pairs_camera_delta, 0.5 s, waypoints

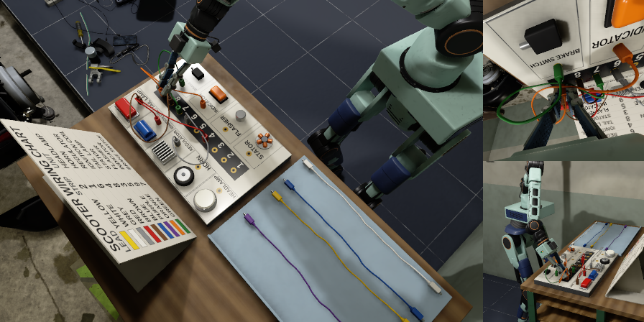R -221 -215 1065, -54 65 53, 60 74 -30, 13. Base. Camera 945, 1 -41 -91

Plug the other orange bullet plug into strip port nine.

position x=+0 y=+2 z=+5 rotation rx=-2.0 ry=-2.9 rz=+1.3 grip=-6 | base forward=-1 left=-1 turn_left=+0.0
